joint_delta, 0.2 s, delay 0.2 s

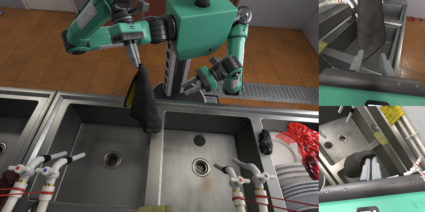R joints 126 84 -72 118 99 -98 -11, 444 -439 690, 66 9 -74, 58 -68 44, 3. L joints 46 -12 -38 109 58 -84 158, 451 -234 503, -1 -91 -41, -99 8 -15, 40. Torso joints 540. Camera 875 -512 1089, -52 20 -83, 30 95 4

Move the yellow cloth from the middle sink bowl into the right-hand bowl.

R501502502499496493497498 L518484497476495502499500
